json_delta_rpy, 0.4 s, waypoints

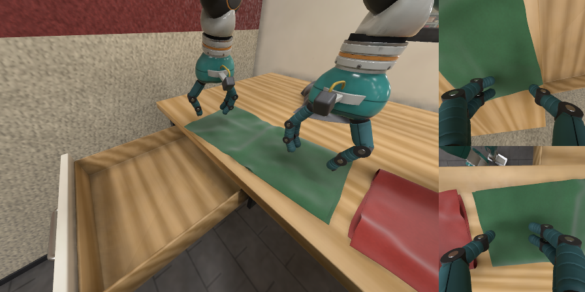R 376 -221 860, -2 1 -100, 84 54 -1, 56, tips 0 -37 145, 12 36 147, -12 36 147. L 581 -46 864, 22 7 -97, -21 98 2, 56, tips 0 37 146, 12 -36 146, -12 -36 146. Base. Head -8 40. Camera 192 -12 1053, 76 -11 -64, -14 -99 0

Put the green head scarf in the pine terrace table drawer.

{"right": {"position": {"x": 53.5, "y": -19.9, "z": 13.9}, "rotation": {"roll": 1.4, "pitch": 1.1, "yaw": 0.1}, "index": {"index_x": 0.0, "index_y": 0.4, "index_z": 0.0}, "middle": {"middle_x": 0.0, "middle_y": 0.8, "middle_z": 0.0}}, "left": {"position": {"x": -43.7, "y": -17.7, "z": 14.2}, "rotation": {"roll": 1.4, "pitch": 6.1, "yaw": -26.4}, "grip": 0.45, "thumb": {"thumb_x": 0.0, "thumb_y": 0.3, "thumb_z": 0.0}, "index": {"index_x": 0.0, "index_y": -0.1, "index_z": 0.1}, "middle": {"middle_x": 0.0, "middle_y": -0.3, "middle_z": 0.0}}}
